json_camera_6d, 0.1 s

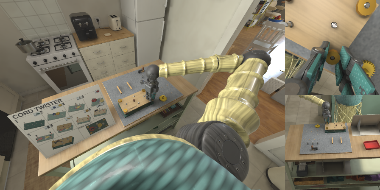R 61 17 776, 0 65 76, 71 -54 45, 23. Base. Head -36 50. Camera 1594, 0 -65 -76
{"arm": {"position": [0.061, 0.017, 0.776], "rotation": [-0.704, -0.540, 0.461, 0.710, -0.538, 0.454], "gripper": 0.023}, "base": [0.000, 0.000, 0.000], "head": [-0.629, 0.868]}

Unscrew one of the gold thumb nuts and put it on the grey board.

{"arm": {"position": [0.061, 0.017, 0.776], "rotation": [-0.935, -0.269, 0.230, 0.354, -0.714, 0.604], "gripper": 0.000}, "base": [0.000, 0.000, 0.000], "head": [-0.629, 0.867]}
